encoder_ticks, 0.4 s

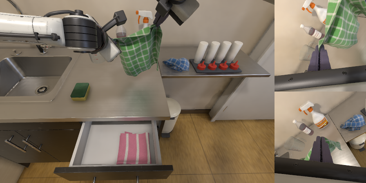R joints 107 26 -84 90 63 -75 -73, 657 -76 1216, 76 11 -64, -38 -73 -57, 2. L joints 112 32 -109 109 42 -65 -138, 642 100 1143, 88 -6 -47, -40 -64 -65, 2. Torso joints 400. Base. Head 0 46. Camera 151 0 1370, 70 0 -72, 0 -100 0
3263,2348,1089,3071,2762,1191,1213,2,3325,2414,811,3285,2523,1308,483,2,400,0,0,2048,2049,2570

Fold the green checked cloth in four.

3240,2354,1093,3116,2732,1169,1434,4,3406,2459,789,3295,2638,1351,261,3,400,0,0,2048,2049,2569
